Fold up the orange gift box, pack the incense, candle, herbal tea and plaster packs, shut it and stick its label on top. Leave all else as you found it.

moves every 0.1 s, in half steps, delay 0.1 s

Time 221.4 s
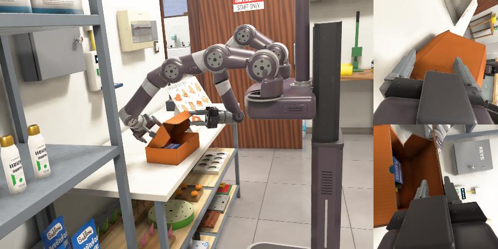C515 R491595630405488472514401495040e535536651 L450607621530556577579440514092e484531561

R552502488508472506500e546504554 L529520517
R567502483512460505500 L518510505
R571500483512458503500
R546484490501474480500
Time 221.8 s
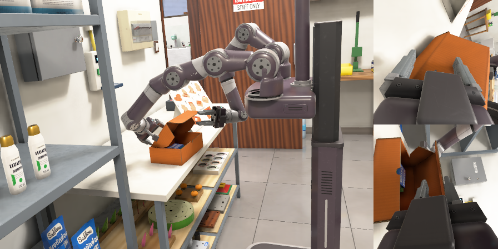C515 R503596627414488451518402492040e543536661 L455612626536553577577437508092e485538564

R514464495488494454500
R502454496479508441500
R500450496477516435500
R498454494475520435500
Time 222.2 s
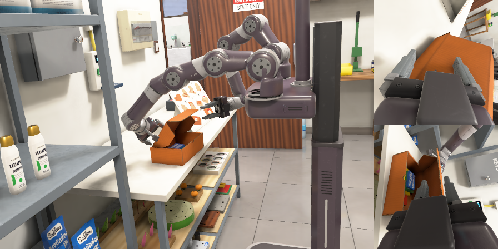C515 R507589626415513450484401503040e547518665 L455612626536553577577436508092e485538564

R496464490473526437500
R487476487471542439500
R481486481471556441500
R479490479470566447500
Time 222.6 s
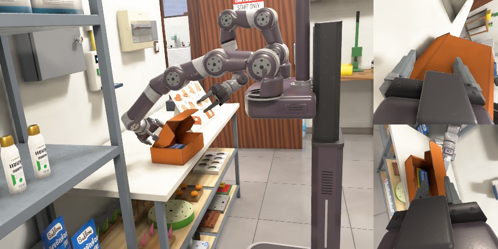C515 R505582624417545466445423533040e547490650 L455612626536553577577436508092e485538564

R479492479466572455500
R479494479463576468500
R477500479459578482540
R471508479460578490540
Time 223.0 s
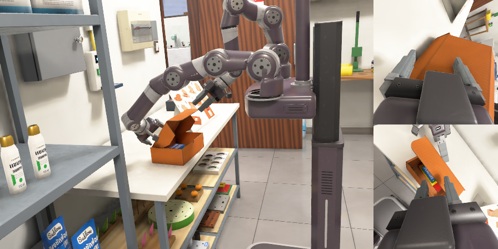C515 R500581620423564495458455579040e550476625 L455612626536553577577437508092e485538564

R467514479460578494540
R465516478460580498521
R467516477462578500500
R475514481468566501500
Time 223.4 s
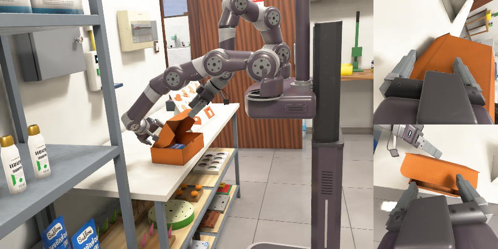C515 R492584615430569519512485598094e549477612 L455612626536553577577437508092e485538564

R481510487476550503500
R490506494486528503500
hold
hold
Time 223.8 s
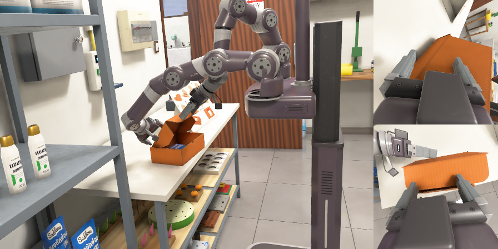C515 R488587612437572529543501590094e546480605 L454612626536553577577436508092e485538564

hold
R502498502500500500500
R500496502
R492492506
R480488511500502500500
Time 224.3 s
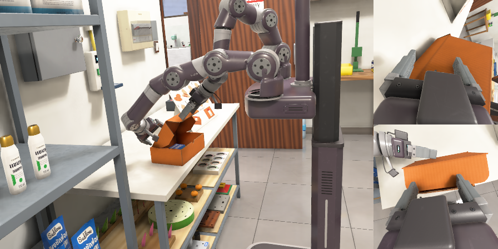C515 R488586612437572529543500590094e546479605 L454612626536553577577437508092e485538564

R473494515
R473502515 L506494500
R490512506 L518466495500502502500
R510522496 L530444491
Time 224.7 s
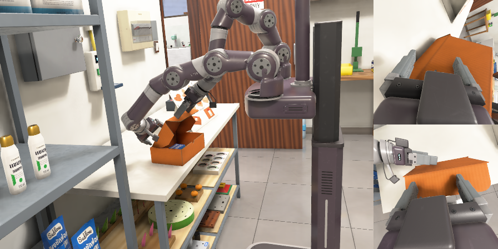C515 R483586614438573530544500590094e543480608 L455612626536553577577437508092e485537564

R520526491 L526466491500504500500
R522524491 L512502495
R520526491500500500500 L502520500
R518528491 L500522502
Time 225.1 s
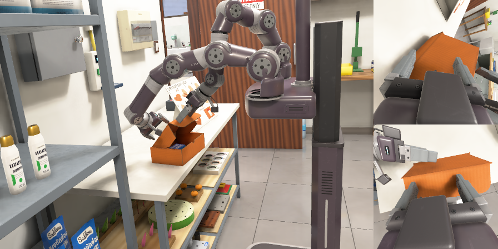C515 R485590614438572530544500590094e542484605 L459605624536553576577437507092e486528564

R518526491 L502518502
R516522493 L504512500
R512512497 L508506498
R506504500 L510502496
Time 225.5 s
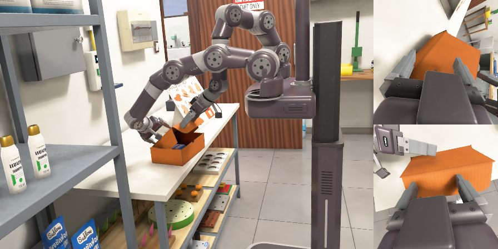C515 R489597612438572530544500590094e541488602 L459610625537553576577437507092e485533564

hold
hold
hold
R510504498502500506500
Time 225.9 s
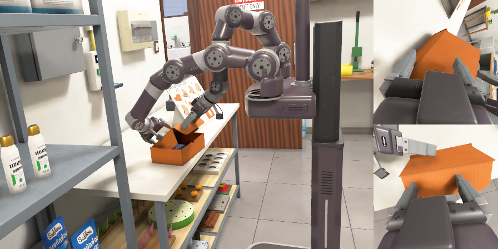C515 R489597611438572530544500590094e541488602 L460611624537553576577437507092e486532564

R516510493504502510500
R512512495505502512500
R502512500507500512500
R498512504507500514500
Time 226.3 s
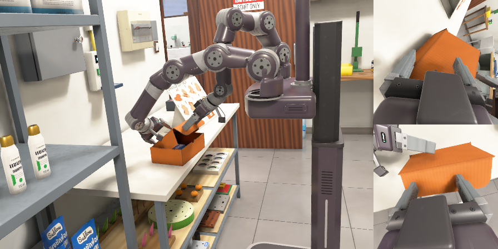C515 R491599611434568532545501590094e541492598 L460611624537553576577437507092e486532564

R494512504507500514500
R496512504507498512500
R496514504507500514500
R496512504507500512500
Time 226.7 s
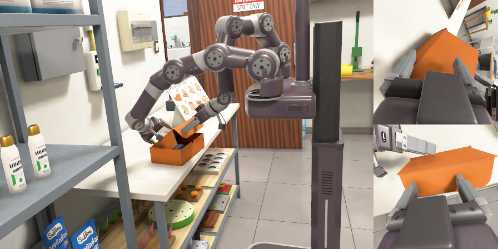C515 R490602611428560535544500590094e540499595 L460611624537553576577437507092e486532564

R496512504504500510500
R496516504
R498518504
R496512504
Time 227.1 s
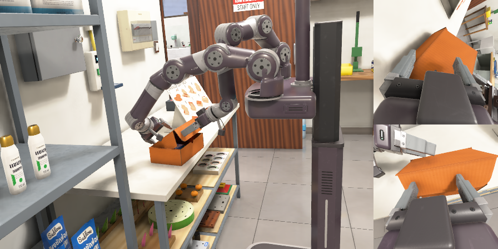C515 R489605612424553537544500590094e538506593 L460611624537553576577437507092e486532564

R492506506
R490504506500500500500
R492502506
R494500504500500500500
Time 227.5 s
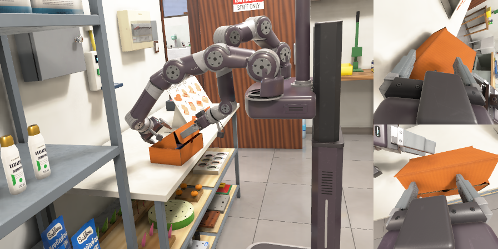C515 R488607612424553537544501590094e537508593 L459611624536553576578437507093e486532564

L506500500
hold
hold
R498508504504500506500 L506518500
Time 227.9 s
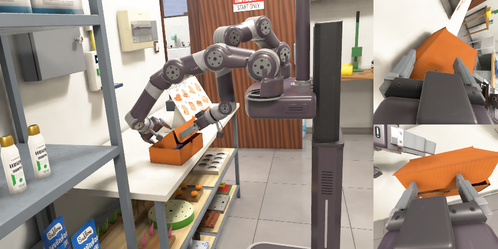C515 R487607612423552537544501590094e537508594 L459611624536553576578438507093e486532564

R498516504507500512500 L506534500
R500522502504500508500 L506534500
R504522498502500504500 L506526500
R506522498 L508522500
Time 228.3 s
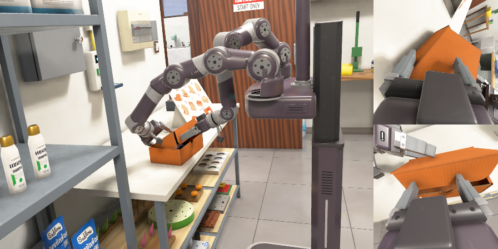C515 R487609613421547538544500590094e536514592 L459614624537553576577437507092e485537564

R506520500 L508522500
R504516500 L508522500
R506508500498500498500 L508520500
R514490497496500490500 L508518500
